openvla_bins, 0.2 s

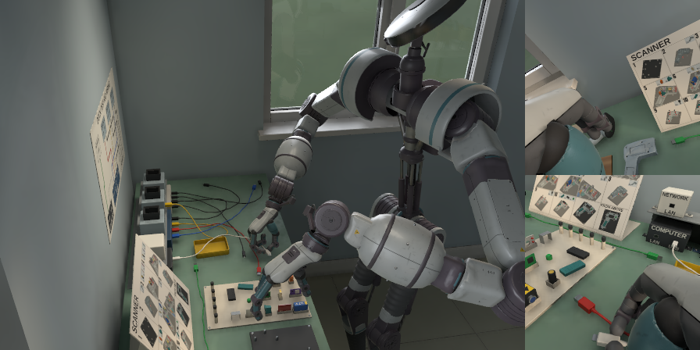R 14 295 1865, 19 97 13, -92 22 -32, 0, tips 24 42 133, 27 71 136, 9 54 84. L 48 310 1213, -1 87 49, 89 -22 40, 119, tips 21 14 152, 30 -130 154, 6 -130 154. Base. Camera 1911, 1 -87 -49

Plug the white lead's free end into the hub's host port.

128 127 127 128 128 128 0 128 128 128 128 128 128 128 128 127 128 128 128 128 128 128 255 128 128 128 128 128 128 128 128 128 128 128 128
